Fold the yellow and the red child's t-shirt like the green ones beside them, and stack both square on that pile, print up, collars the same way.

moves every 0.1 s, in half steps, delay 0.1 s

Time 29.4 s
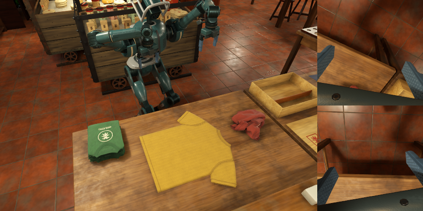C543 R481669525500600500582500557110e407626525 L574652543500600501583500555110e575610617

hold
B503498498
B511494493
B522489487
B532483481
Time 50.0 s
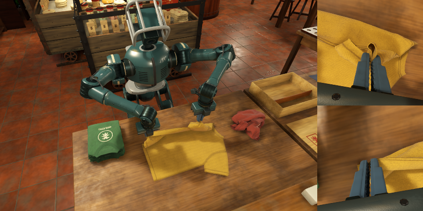C543 R481709416489594531595501532005e420642431 L550697429495599513595500532006e585633490

R504510487515500505500 L510524472509500503500
R505512485517500506500 L510526470509500503500
R505512485519500506500 L510526470509500503500
R505512485521500507500 L509528473509500503500
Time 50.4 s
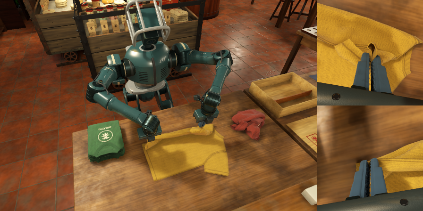C543 R482712413485589544595501531005e427647429 L552703422492597521595501532006e581639483

R504512487520498505500 L508528477509500503500
R502512488515498505500 L506528481508500501500
R501512490511500504500 L506528483506500500500
R503514491508500503500 L505526485504500501500
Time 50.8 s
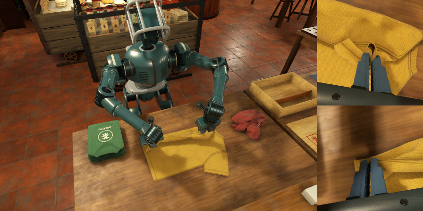C543 R483715410482583553595500532005e435653429 L554709418491596527595500532006e575646477

R501514490508500503500 L504526487504500501500
R501514492507500504500 L504526489506500502500
R501512492508500503500 L504528489506500502500
R500512494508500503500 L503526491504500501500
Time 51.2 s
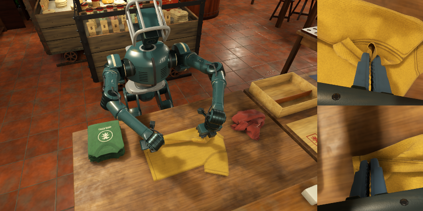C543 R483717409480579558595500532005e441658429 L555715416490595530595500532006e571651473

R501510496508500503500 L502522494504500501500
R501510498506500502500 L501518498
R501508498 L501514498502500501500
L501508498
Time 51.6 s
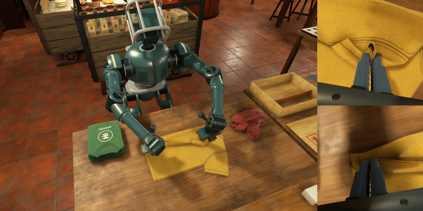C543 R483719408480577561595500532005e445662429 L555718415489594532595500532006e569655472

hold
L500500500
R500500500502500501500
hold
hold
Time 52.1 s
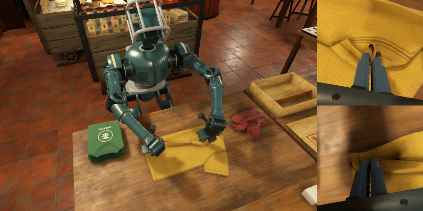C543 R483719408479576561595500532005e446662429 L555718415489594532595500532006e569655471

R497494503 L498490506502500501500
R496490507 L496478511504500501500
R494484511 L494468517506500502500
R495482515 L492462523508500503500e506470508
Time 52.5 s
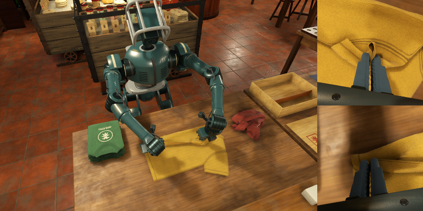C543 R482717409479576561595500532005e443660429 L554714417488593534595500532006e570653472

R494480519 L491458527509500503500e508472509
R491482520 L490460530509500503500e511476510
R492486518 L490468530509500503500
R491490520e477482499 L491472533509500503500
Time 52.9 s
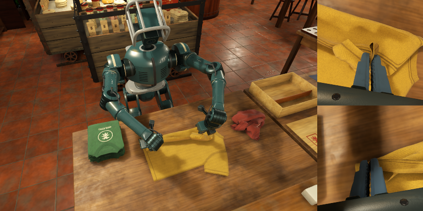C543 R481714413479576561595500532005e437656428 L552707423486591540595500532005e572647475

R491494520502500501500e481482500 L489478532511500504500
R493496521504500501500 L488484534511500504500
R491500520 L488486534511500504500
R491500520504500501500 L488488534509500503500
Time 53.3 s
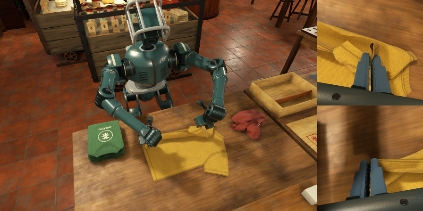C543 R479713418479575562595500532005e432654428 L550702431484586548595500532005e576645477

R494498519504500501500 L488490534509500503500
R494500517504500501500 L489494532509500503500
R493500515504500501500 L491496527508500503500
R494500511 L494498519506500502500
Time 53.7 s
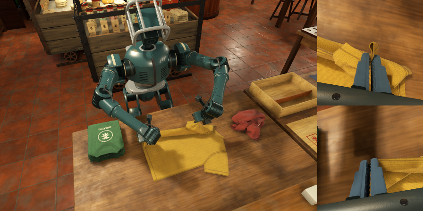C543 R478713422478574564595500532005e430653428 L548700437482583552595500532005e579644480

L497498509504500501500
L499500504
R500500500
hold
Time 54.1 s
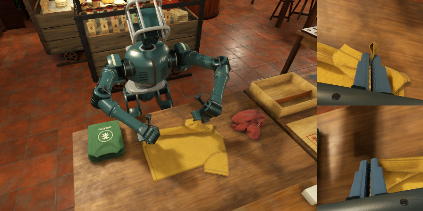C543 R477713423478573565595500532005e429653428 L547700439482582554595500532005e579644480

hold
hold
L501500498
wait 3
R499500504 L499500510
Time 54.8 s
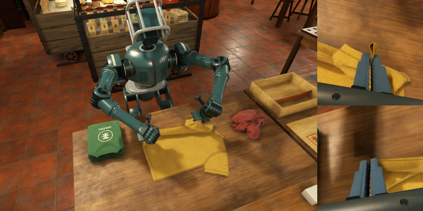C543 R477713423478573565595500532005e429653428 L547700439482582554595500532005e579644480

R497502508 L494502523
R496504511 L492500535
R495504515 L490500541
R494504517 L489502545
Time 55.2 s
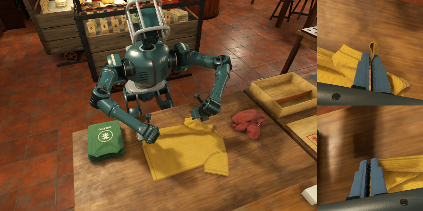C543 R477713425478573565595500532005e427653428 L546700444482582554595500532005e584643484

R494506517 L488504547e525486527
R495506515 L489504545
R495508515 L490506543
R495508515 L492512542
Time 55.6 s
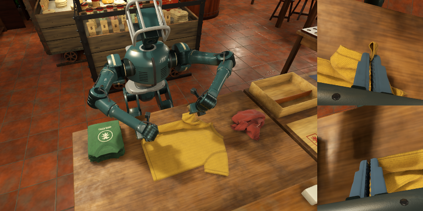C543 R475714428478573565595500532005e424653428 L543701454482582554595500532005e589641490

R496508513 L491516539
R496506511 L492520535
R496506511 L494520530
R497506508 L494516523
